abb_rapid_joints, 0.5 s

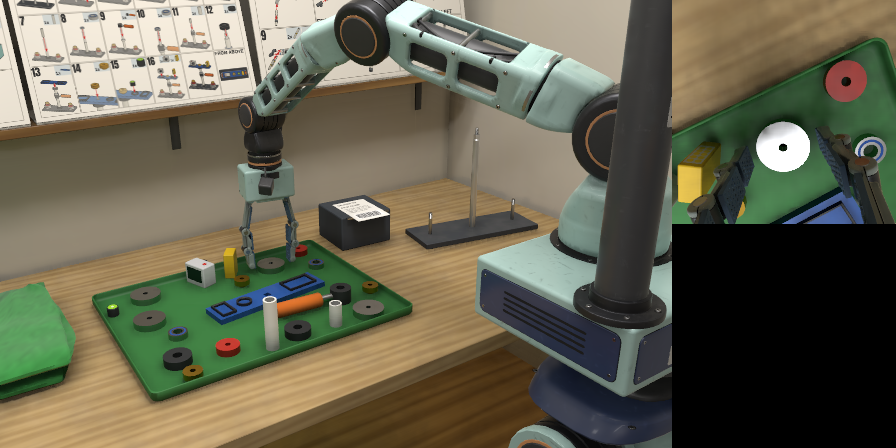R joints -27 67 -21 61 23 56 15, 647 182 36, 0 0 -100, -18 -98 0, 68. Torso joints 438. Base. Camera -451 705 568, 79 -49 -36, -53 -85 -2
MoveAbsJ [-26.6,66.6,-20.6,61.1,23.2,56.0,15.3], vmax, fine, tool0;
g_MoveTo 68.1;
Set_torso [437.6];
Set_base [0.0,0.0,0.0];

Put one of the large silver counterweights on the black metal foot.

MoveAbsJ [-26.3,67.7,-20.3,60.6,23.3,55.4,15.2], vmax, fine, tool0;
g_MoveTo 49.1;
